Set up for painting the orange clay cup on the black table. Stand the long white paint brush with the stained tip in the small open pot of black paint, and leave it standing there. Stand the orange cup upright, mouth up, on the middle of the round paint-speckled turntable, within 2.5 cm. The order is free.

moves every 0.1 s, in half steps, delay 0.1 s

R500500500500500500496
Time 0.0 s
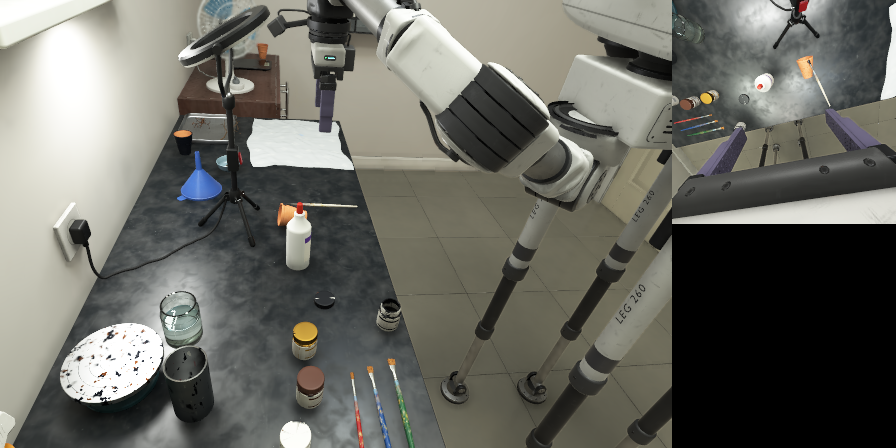C535 R498570426500600500490500599110e542538353

R502508504500498503500
R504518514498496506487
R509538526495494512500
R515558541495490519488
R517574551494488523500e483510514
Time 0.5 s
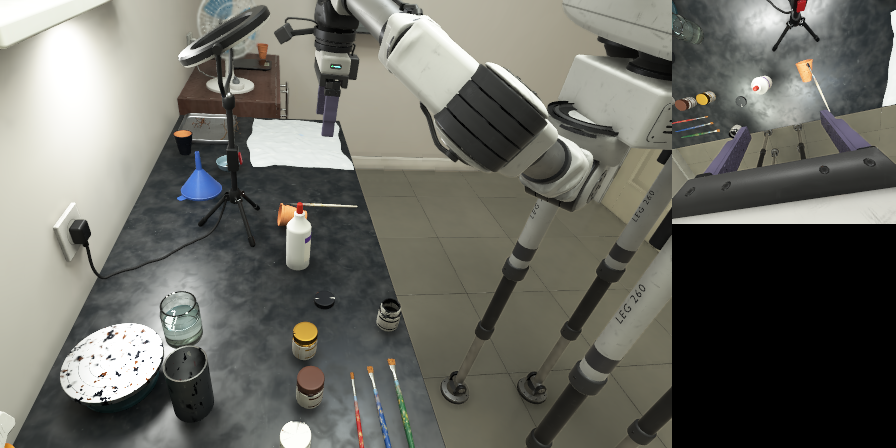C535 R499576430494600497486502599090e542538353

R519580555492486525490e465528523
R519582558492486525500e456532534
R522582558494486526490e456524544
R522582558494486526500e457516555
R522582558494484526490
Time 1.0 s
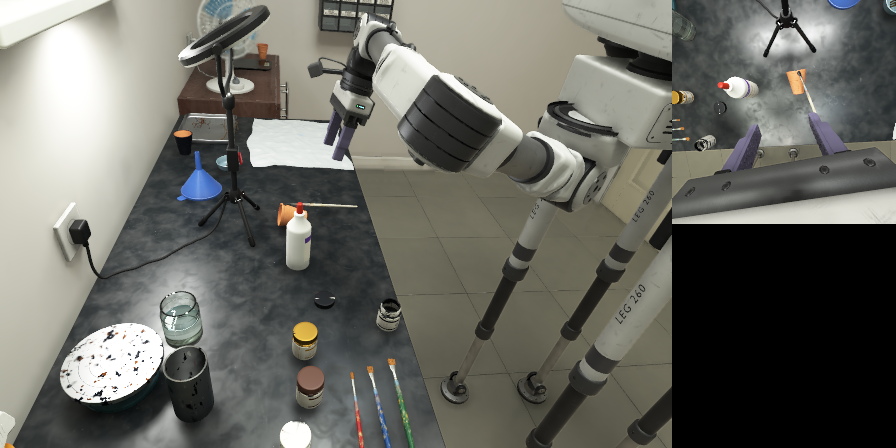C535 R504597444473596489473504596067e534543360

R521582556494484526500
R521580556494486526491
R522578555494486523500
R520574554494486523496
R518560544495488519500e471516596
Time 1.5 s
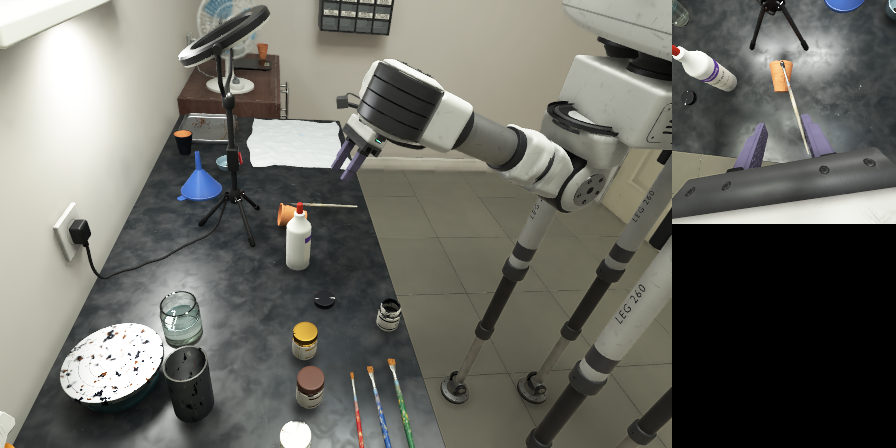C535 R509616457455587479461502592048e523545382

R513542532497492513500
R507524516498496509500
hold
hold
hold
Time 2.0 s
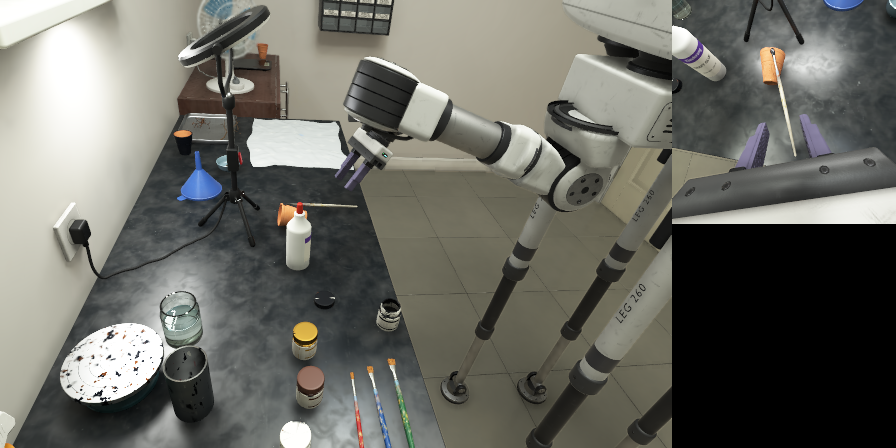C535 R512626464447581473455500589044e519548398

R500502500501500498495
R496514499
R491528498500500500482
R484548494
R480562493500498500480e492528504
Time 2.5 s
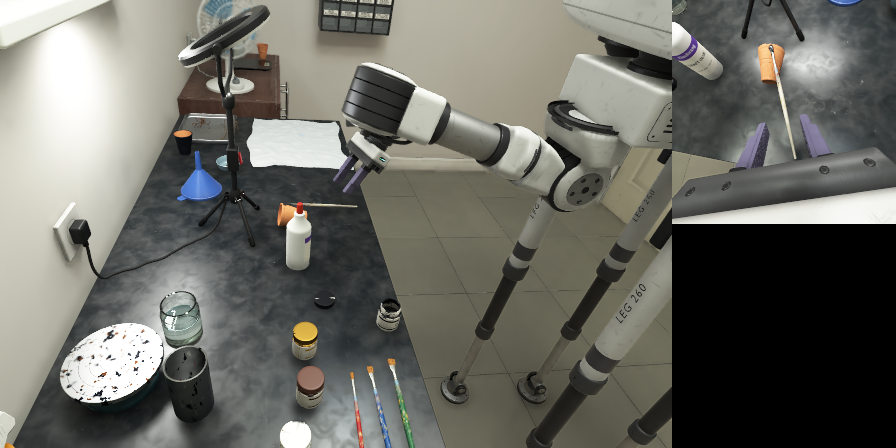C535 R511629464448581473455500589038e518550398

R479562490
R481548492
R485532493
R491518495
R496508499
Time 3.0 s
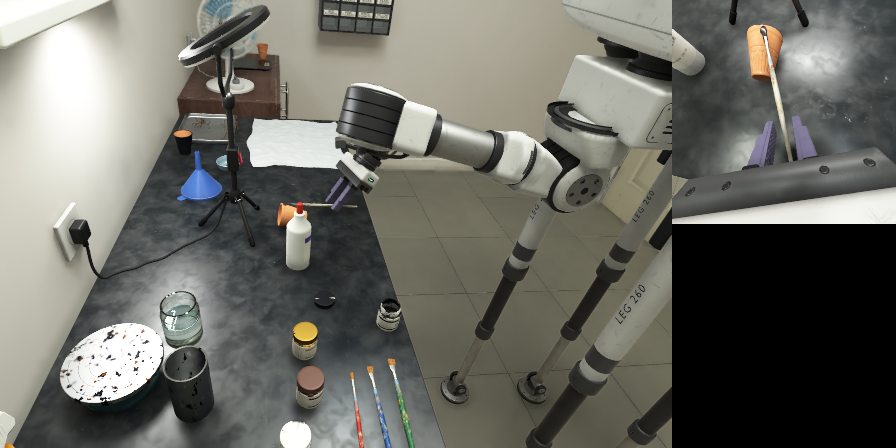C535 R506641462448581473454500589024e516557398

hold
R500500500
R500498500500500500476
hold
R500500500
hold
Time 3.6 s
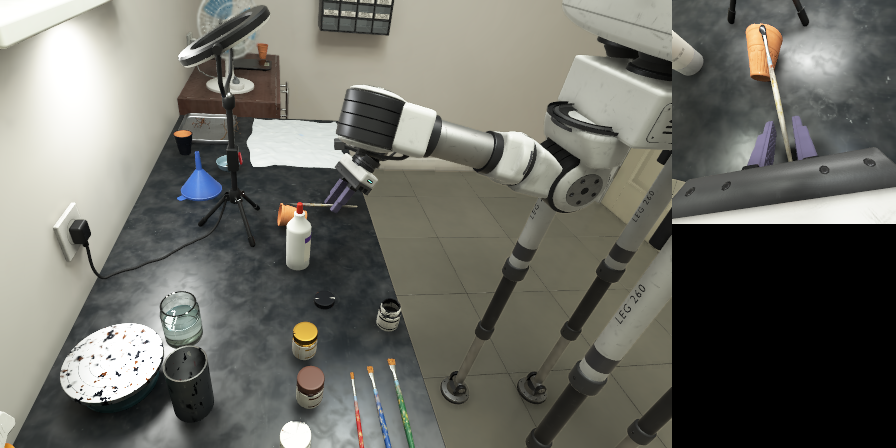C535 R506642462448581473455500589024e516558398

hold
hold
R500498500
R500488500
R500472500
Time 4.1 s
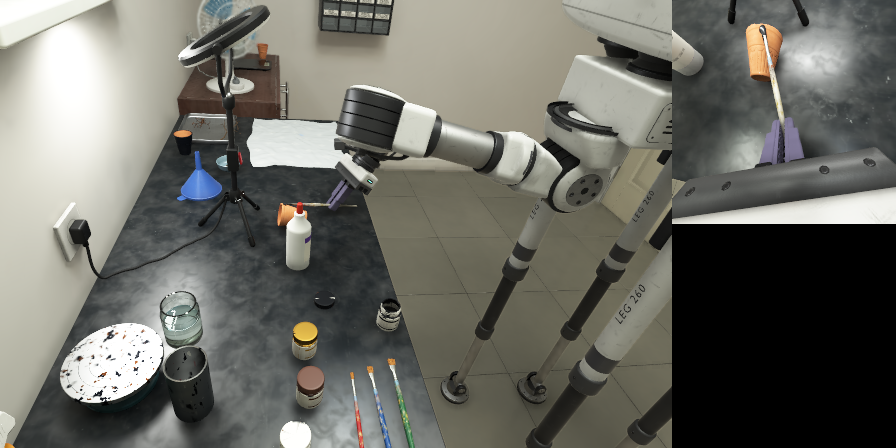C535 R506642462448581473455500589004e516558398

R500454500e507470488
R498442499e512460489
R500446500e512462489
R500460500
R500480500
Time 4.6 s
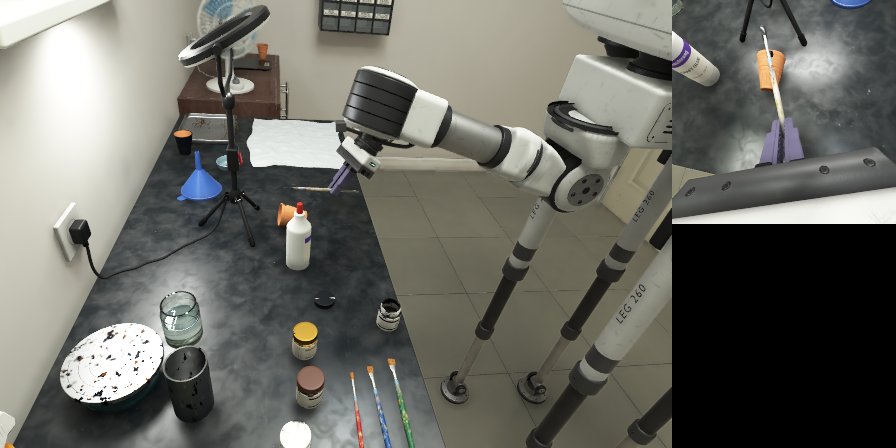C535 R506630462448581473455500589004e518551395

hold
hold
hold
R506492492504500495500
R514480486508498491500
R526462478513494485500
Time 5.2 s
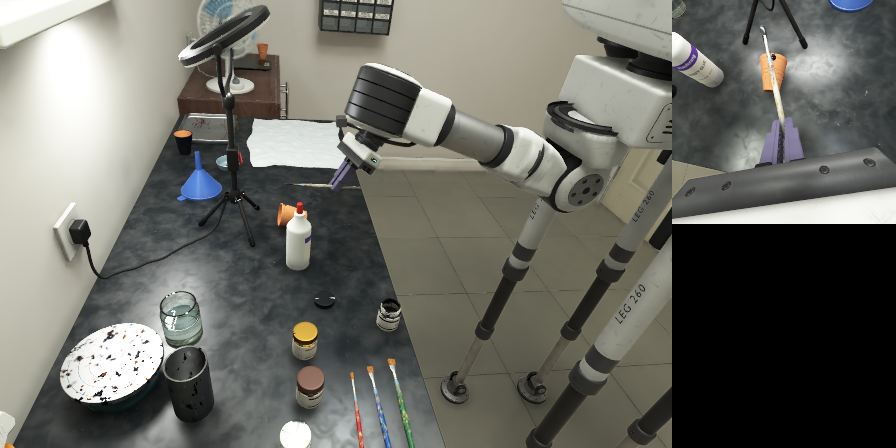C535 R506628461449582474454500589004e519549394

R537448471518492479500
R542440465521492475500
R543436461520492473500e536492407
R543434461522490471500e540496408
R543434461522490471500
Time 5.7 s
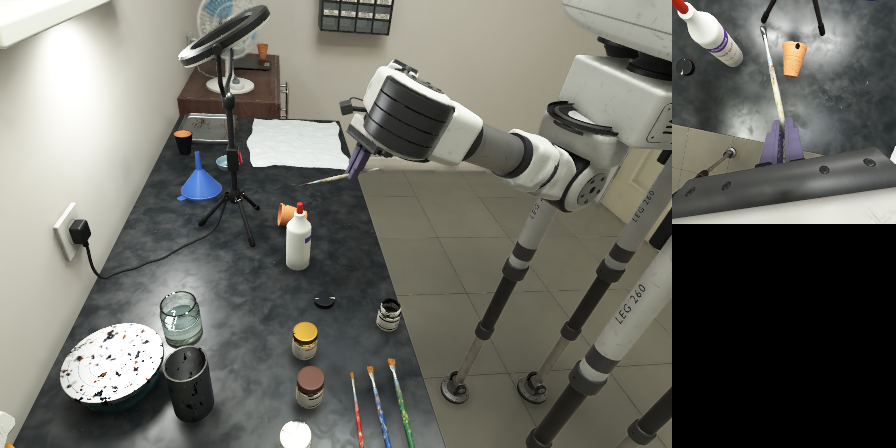C535 R516613452469594486448495585004e525547374

R541434461522490471500
R535436461522490471500
R531436460522490471500
R525438458522490471500
R518438457523490472500
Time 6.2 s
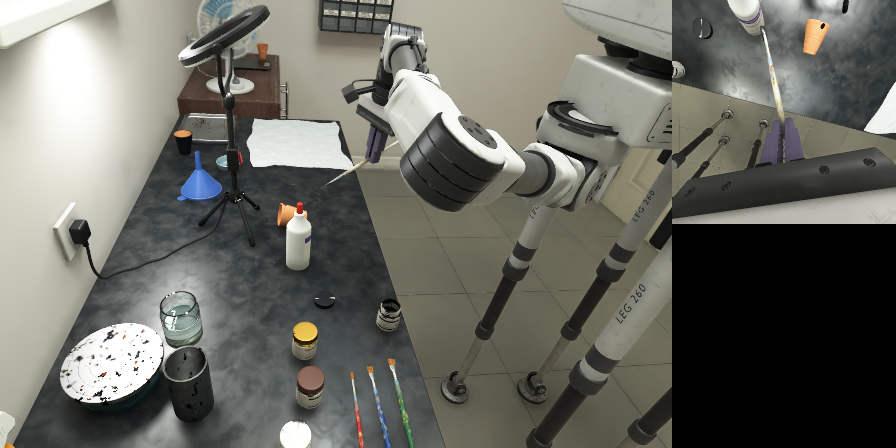C535 R525598443491600502440493580004e535551353

R510440457523492472500
R502446457522492471500
R492452460519492474500
R487464468514494480500
R490476478510496488500
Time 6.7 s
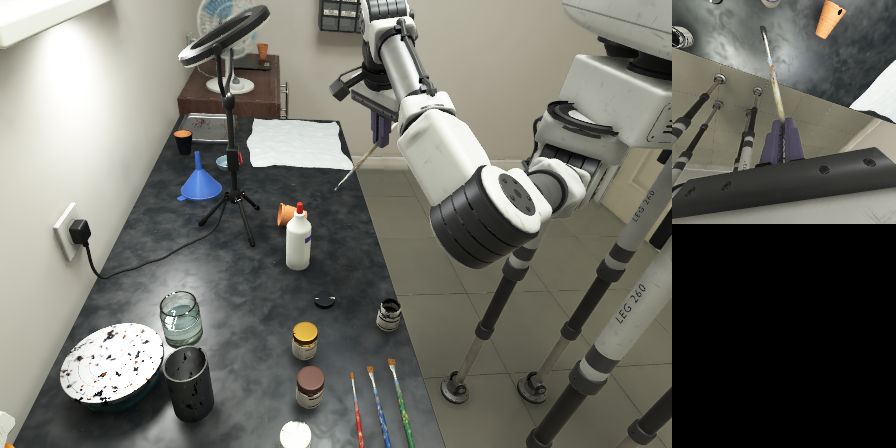C535 R526582431516596524432494573004e544560340

R493490489505498494500
hold
R500500500
hold
hold
hold
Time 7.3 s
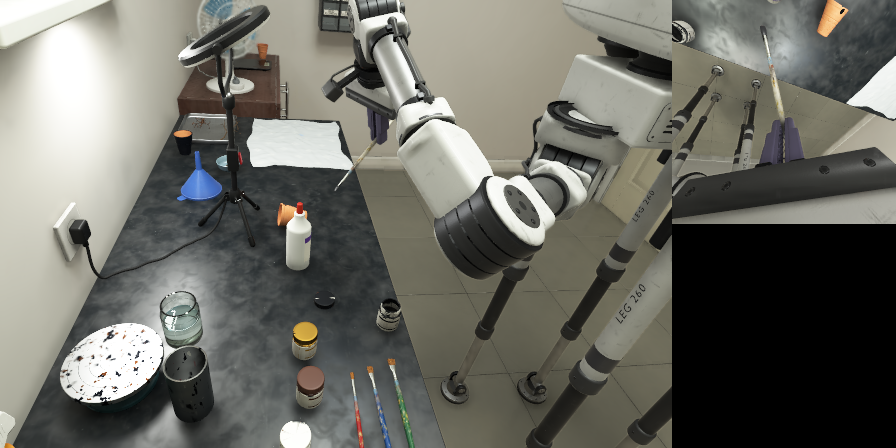C535 R525580429520594527431494572004e545563338

R506506490503498497500e513506488
R515512473505498494500e526520475
R526522451509496489500e546544458
R535530433512494486500e564562449
R540534421513494482500
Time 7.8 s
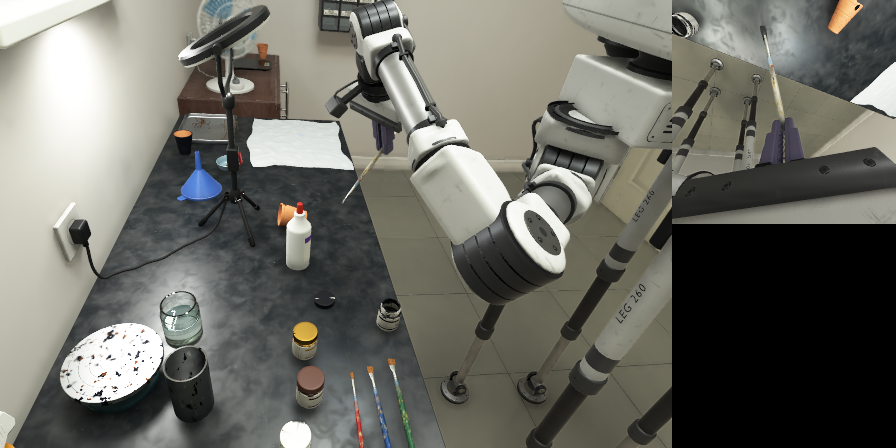C535 R529583422524592532429495570004e550567333

R544534417515494482500e602548444
R545536415515494482500
R544536414514494480500e615536456
R541538417514496480500e611524468
R539540423513496482500e607514475
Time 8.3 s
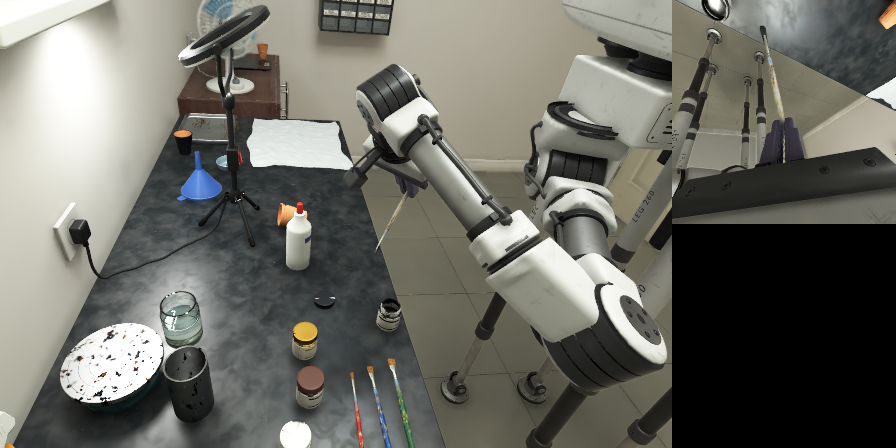C535 R540592401537581545424498565005e576582320

R530546436510496488500e588512485
R519552453508496491500e566502493
R506550471e546488495
R499548483e523496498
R493544489
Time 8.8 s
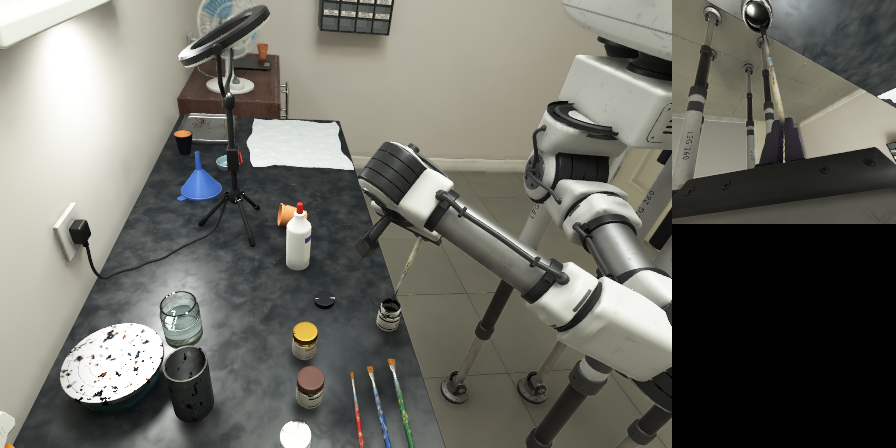C535 R545605388542574552422500563005e597583315

R492540491
R494534492
R494532492e502496501
R495526493e503478500
R497516495498500499527e501478498
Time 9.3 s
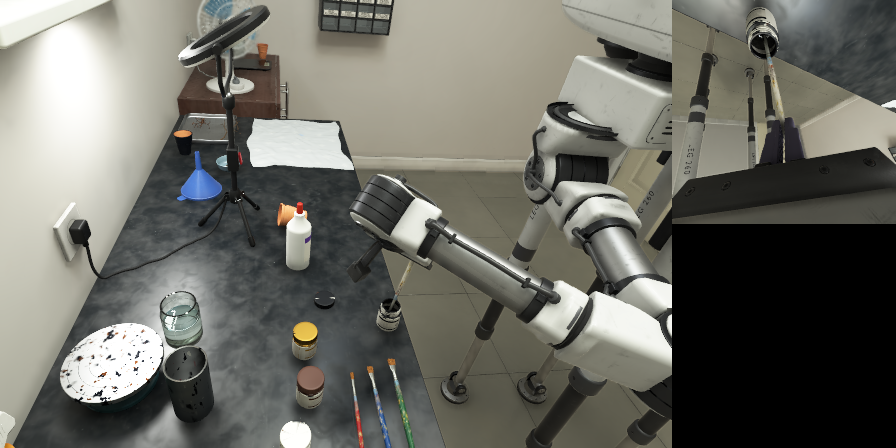C535 R544614386542574552422500563005e598586315

R498508499500500500500e504490498
hold
hold
hold
hold
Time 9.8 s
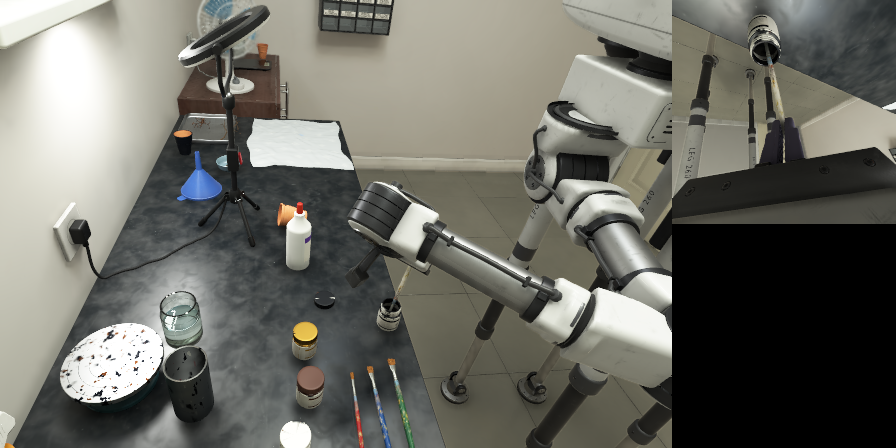C535 R543616385542574552422500563005e599583315

hold
hold
hold
hold
hold
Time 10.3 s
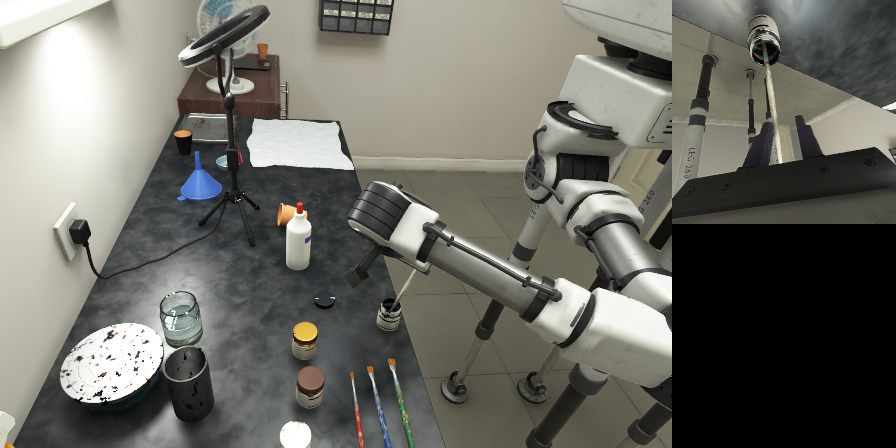C535 R543616385542574552422500563032e599583315

hold
R492488494
R484472491498502499506
R473454501496506502500
R466444519493510502511
